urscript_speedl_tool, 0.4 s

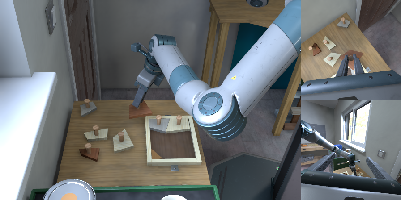R 203 344 1174, -45 7 -89, -89 8 45, 128. L -24 747 919, -29 95 14, 42 -1 91, 20. Camera 858, 2 63 78, 100 -3 0

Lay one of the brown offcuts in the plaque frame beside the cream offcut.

speedl(in_tool([0.000, 0.000, 0.000, 0.00, 0.00, 0.00]), a=5) # right
rq_move(0) # right
speedl(in_tool([-0.195, -0.054, -0.065, 0.49, 0.01, -1.48]), a=5) # left
rq_move(255) # left
